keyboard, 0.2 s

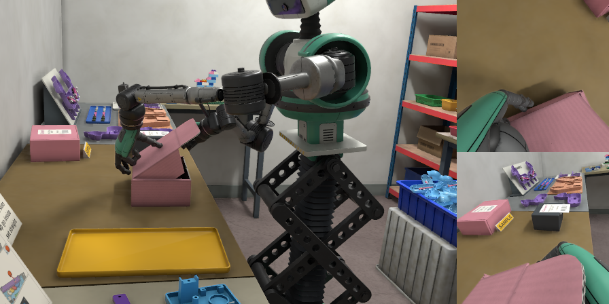R -160 391 1511, -69 70 -17, -24 -1 97, 0, tips 15 37 124, 24 51 126, 6 51 124, -10 43 56, -22 42 51. L -227 389 1385, 51 67 54, 76 -64 8, 96, tips 15 14 123, 24 -106 124, 6 -106 125, -10 -40 66, -21 -39 60. Base. Camera 495, 2 25 97, 100 -6 0

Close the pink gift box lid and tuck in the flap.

R> d1 r2 s3 q4 thumb 0 -6 1 index 0 2 0 middle 0 2 0
